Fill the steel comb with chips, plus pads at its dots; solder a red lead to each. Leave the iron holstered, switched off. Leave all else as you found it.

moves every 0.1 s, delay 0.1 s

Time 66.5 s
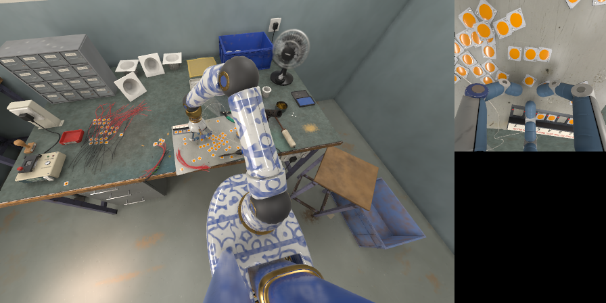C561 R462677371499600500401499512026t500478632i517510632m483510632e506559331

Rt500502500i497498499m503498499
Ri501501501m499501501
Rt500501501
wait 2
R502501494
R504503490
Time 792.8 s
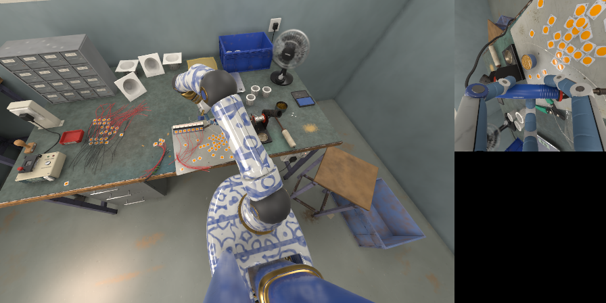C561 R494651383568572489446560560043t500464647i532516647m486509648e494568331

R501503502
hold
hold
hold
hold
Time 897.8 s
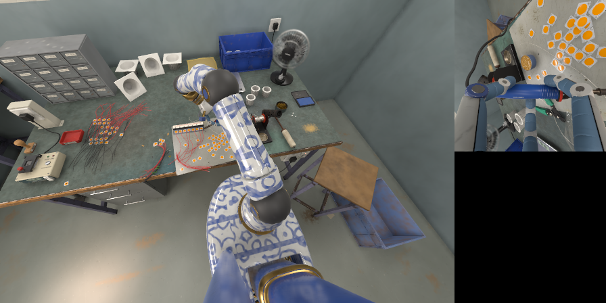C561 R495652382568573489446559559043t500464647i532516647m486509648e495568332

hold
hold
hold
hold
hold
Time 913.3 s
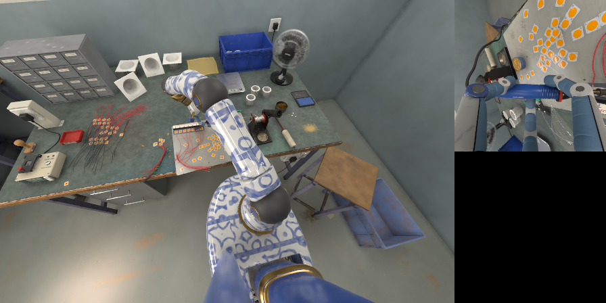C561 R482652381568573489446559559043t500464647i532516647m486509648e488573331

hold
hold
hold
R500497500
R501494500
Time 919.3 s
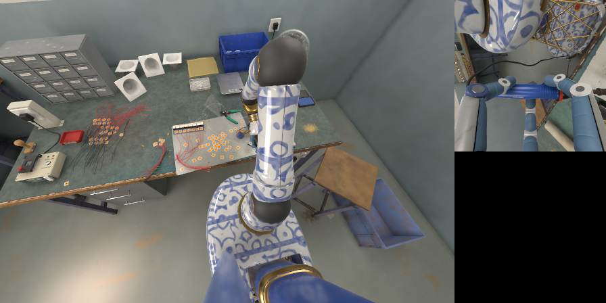C561 R543651333533571438517561578043t500464647i532516647m486509648e525545320

hold
hold
hold
hold
hold
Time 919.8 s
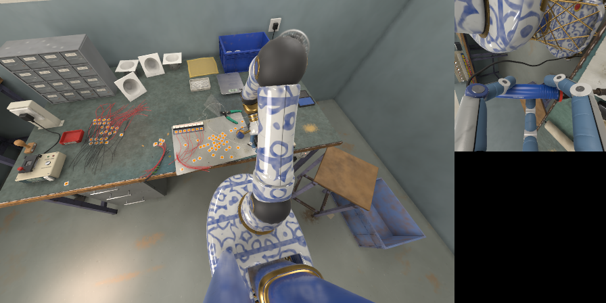C561 R543651333533571438517561578043t500464647i532516647m486509648e525545320

hold
hold
hold
hold
R500491500
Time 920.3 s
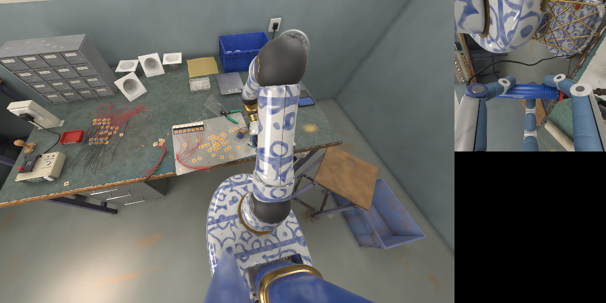C561 R543651333533571438517561578043t500464647i532516647m486509648e525545320

R499482502
R493476509
R487477518
R482485526
R481495529
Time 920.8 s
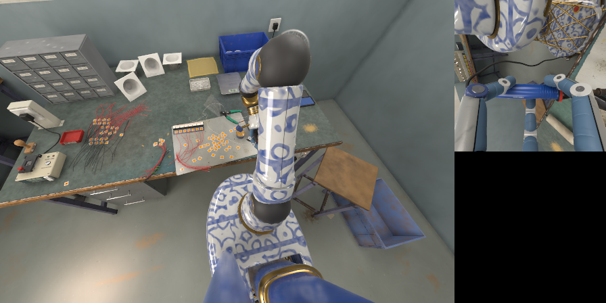C561 R540643337533571438516560578043t500464647i532516647m486509648e524543317

R483503526
R488508519
R494510509
R498509503
R500505500
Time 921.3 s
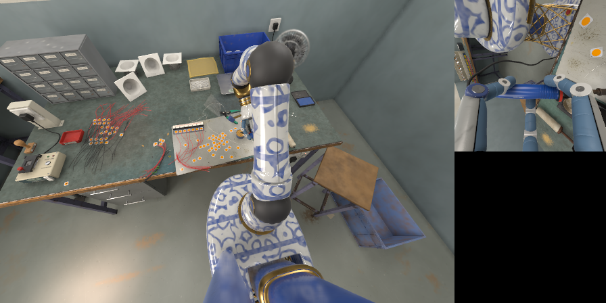C561 R533644348533571437517561578043t500464647i532516647m486509648e521549325

hold
hold
hold
R500500500
hold
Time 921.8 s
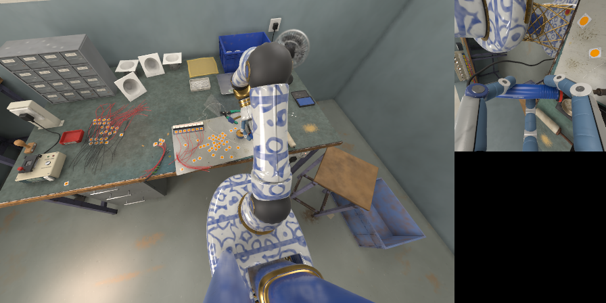C561 R533646348533571438517561578043t500464647i532516647m486509648e521550325

hold
hold
hold
hold
hold
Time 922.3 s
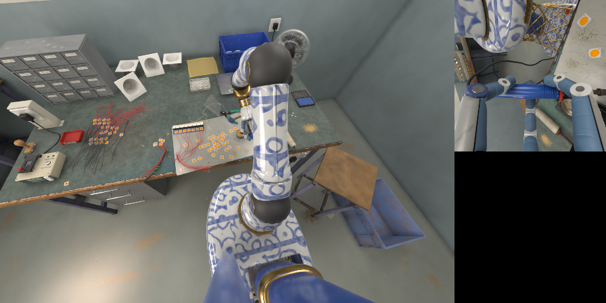C561 R533646348533571438517561578043t500464647i532516647m486509648e521550325

hold
hold
hold
R501493498
R504487494
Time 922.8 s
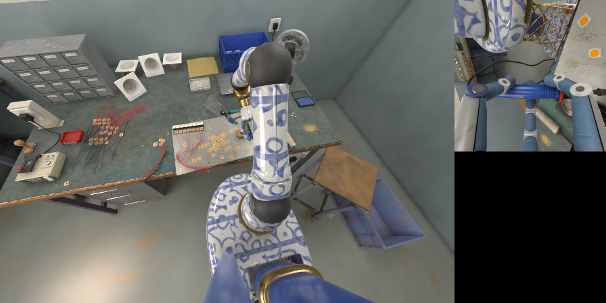C561 R533646348533571438517561578043t500464647i532516647m486509648e521550325

R512488483
R518496473
R520507469
R518515472
R513520482
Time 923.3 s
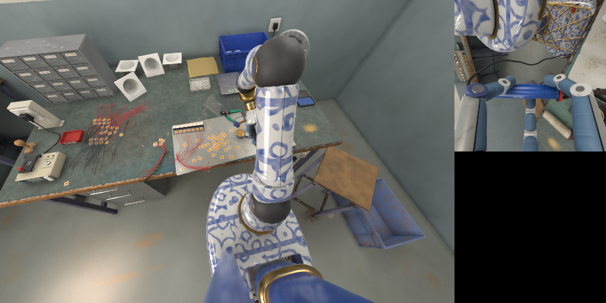C561 R540643339533571438516561578043t500464647i532516647m486509648e523544318

R506520491
R502514497
R500507499
R500503500
hold
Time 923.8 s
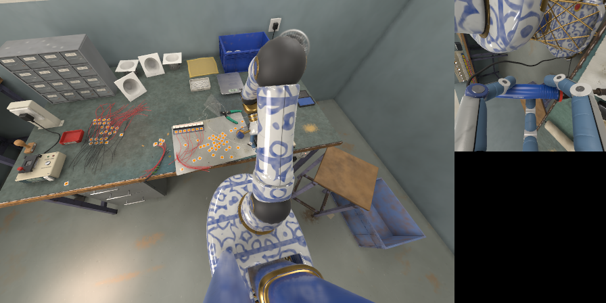C561 R543652333533571437517561578043t500464647i532516647m486509648e524545320

hold
hold
hold
hold
hold
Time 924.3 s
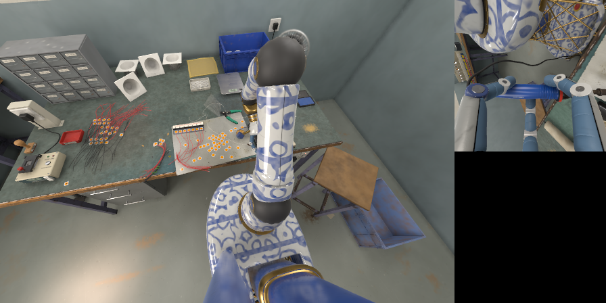C561 R543652334533571438517561578043t500464647i532516647m486509648e524545320

hold
hold
hold
hold
hold
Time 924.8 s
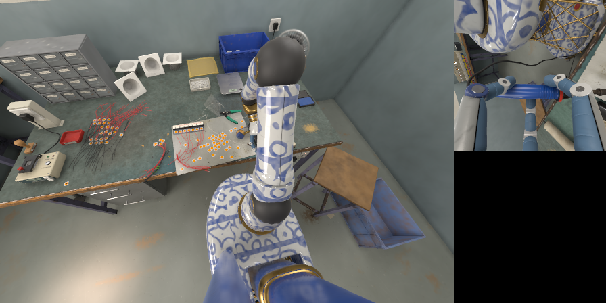C561 R543652334533571438517561578043t500464647i532516647m486509648e524545320

hold
hold
hold
hold
hold
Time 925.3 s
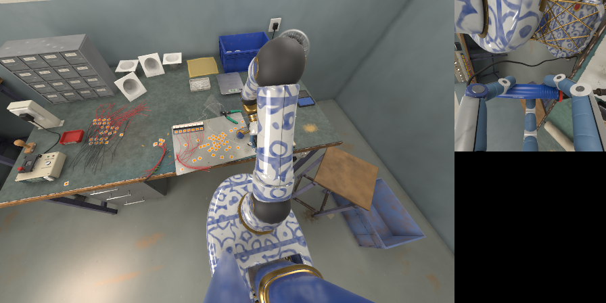C561 R543652334533571438517561578043t500464647i532516647m486509648e524545320

hold
hold
hold
hold
hold
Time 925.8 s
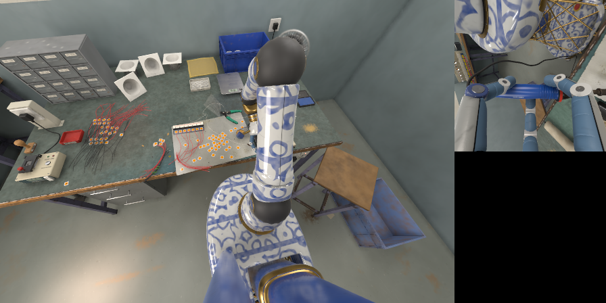C561 R543652334533571438517561578043t500464647i532516647m486509648e524545320

hold
hold
hold
hold
hold
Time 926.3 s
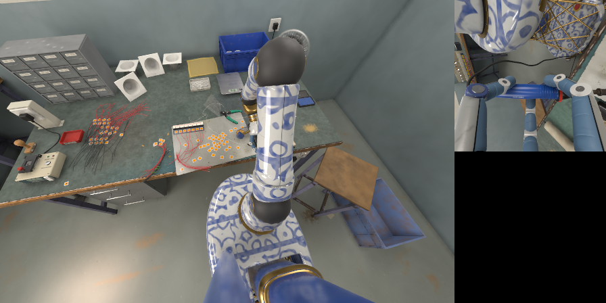C561 R543652334533571438517561578043t500464647i532516647m486509648e524545320

hold
hold
hold
hold
hold
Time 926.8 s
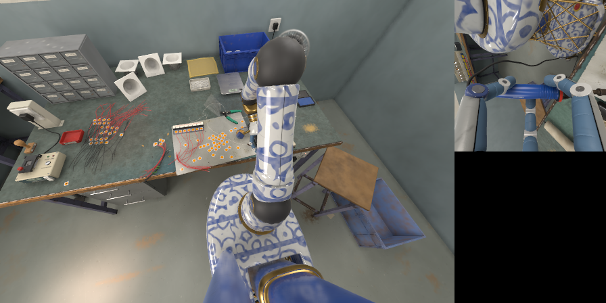C561 R543652334533571438517561578043t500464647i532516647m486509648e524545320

hold
hold
hold
R500500499
hold
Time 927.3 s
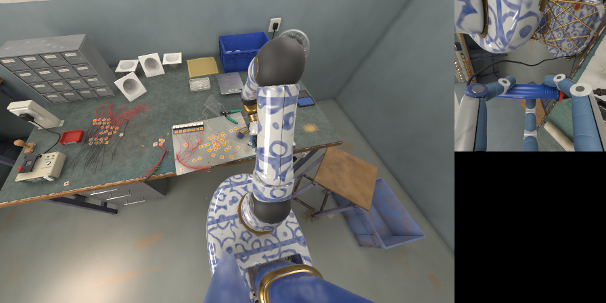C561 R543652334533571438517561578043t500464647i532516647m486509648e524545320

R500500499
hold
hold
hold
hold
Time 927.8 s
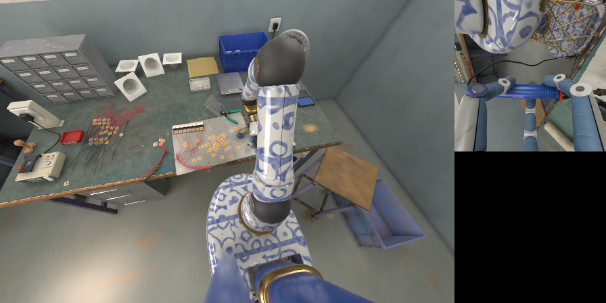C561 R543652333533571438517561578043t500464647i532516647m486509648e524545320

hold
hold
hold
hold
hold
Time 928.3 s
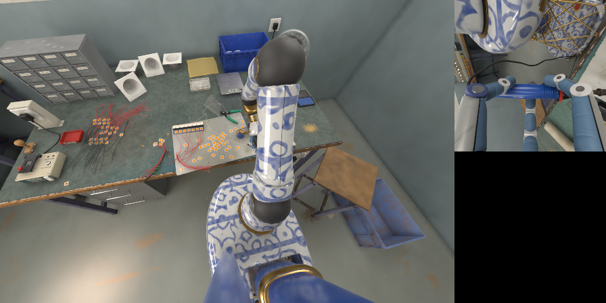C561 R543652333533571438517561578043t500464647i532516647m486509648e524545320

hold
hold
hold
hold
hold
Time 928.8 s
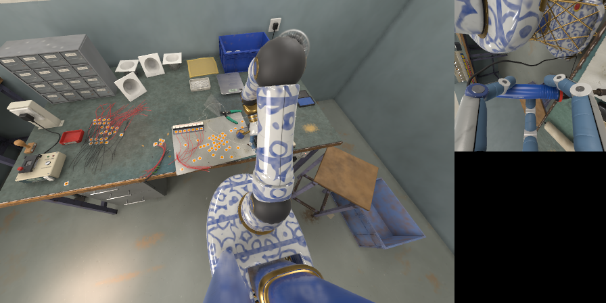C561 R543652333533571438517561578043t500464647i532516647m486509648e524545320

hold
hold
R498488503499497500500
R494476508499493500500
R481472518500486499500
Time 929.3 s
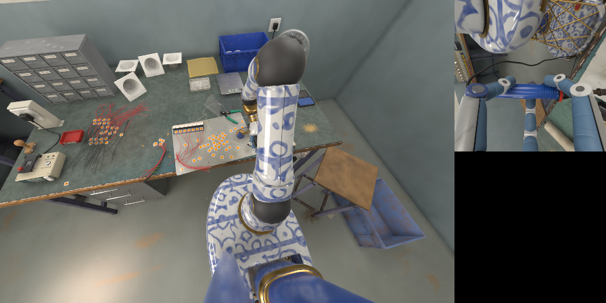C561 R543652333533571438516561578043t500464647i532516647m486509648e524545319

R467476527500480499500
R457482533500478500500
R455488533500479500500
R454493533500481500500
R453496533500481500500
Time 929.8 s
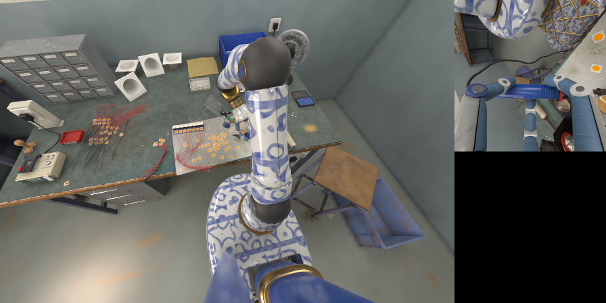C561 R529640346550571450493561579043t500464647i532516647m486509648e515545318

R453501533500481501500
R454505532500481501500
R455509532500482500500
R455512532500483500500
R455516532501483501500
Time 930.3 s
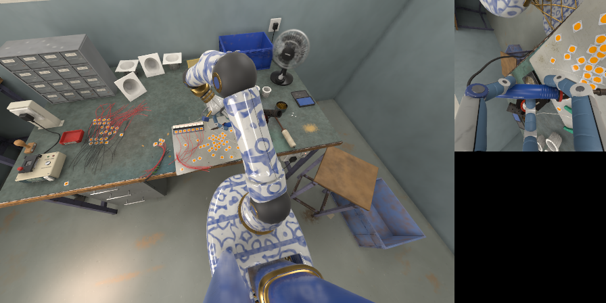C561 R506640364563571469467561572043t500464647i532516647m486509648e502555325

R458519531501484501500
R466520524501487501500
R476519517501491501500
R488512509501495501500
hold
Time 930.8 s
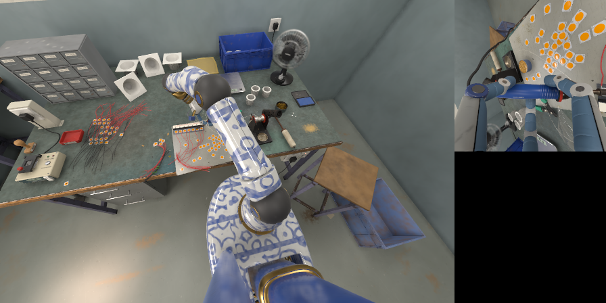C561 R485648379568572487449560561043t500464647i532516647m486509648e489571331

hold
hold
hold
hold
R499502500
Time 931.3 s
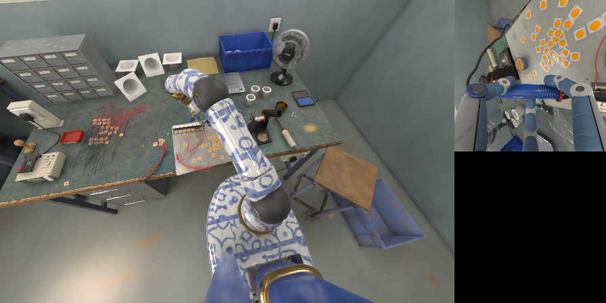C561 R483651380568572489447560560043t500464647i532516647m486509648e489572331

R497504500
hold
hold
hold
hold
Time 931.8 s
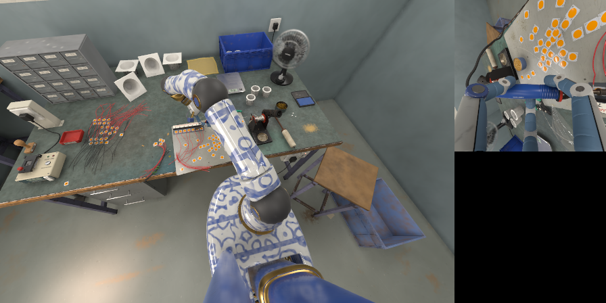C561 R482652380568572489447560560043t500464647i532516647m486509648e488573331

hold
hold
hold
hold
hold
